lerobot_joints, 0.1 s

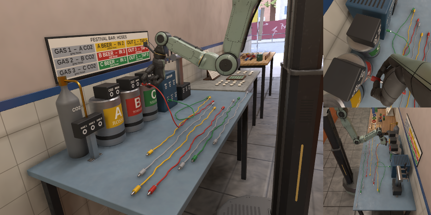R joints 8 8 111 4 -101 110, 602 -26 1058, 52 55 -65, -15 -69 -70, 1, tips 23 41 128, 24 69 132, 8 54 75, -13 53 66. Torso joints 838. Base. Camera 130 1064 1309, 32 -90 -31, -95 -31 -9
{"j1.pos": 8.3, "j2.pos": 8.0, "j3.pos": 111.5, "j4.pos": 4.2, "j5.pos": -100.9, "j6.pos": 110.2, "grip.pos": 1, "thumb_x.pos": 23.4, "thumb_y.pos": 41.3, "thumb_z.pos": 128.1, "index_x.pos": 24.1, "index_y.pos": 69.3, "index_z.pos": 131.7, "middle_x.pos": 8.2, "middle_y.pos": 53.9, "middle_z.pos": 75.0, "ring_x.pos": -13.2, "ring_y.pos": 52.5, "ring_z.pos": 66.5, "t1.pos": 838.4, "forward.pos": 0.0, "left.pos": 0.0, "turn_left.pos": 0.0}

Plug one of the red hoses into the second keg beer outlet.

{"j1.pos": 8.4, "j2.pos": 8.2, "j3.pos": 111.0, "j4.pos": 4.2, "j5.pos": -100.8, "j6.pos": 110.2, "grip.pos": 0, "thumb_x.pos": 25.4, "thumb_y.pos": 52.5, "thumb_z.pos": 123.0, "index_x.pos": 25.9, "index_y.pos": 57.9, "index_z.pos": 126.0, "middle_x.pos": 8.2, "middle_y.pos": 53.8, "middle_z.pos": 75.1, "ring_x.pos": -13.2, "ring_y.pos": 52.5, "ring_z.pos": 66.6, "t1.pos": 838.4, "forward.pos": -0.2, "left.pos": 0.0, "turn_left.pos": 0.0}
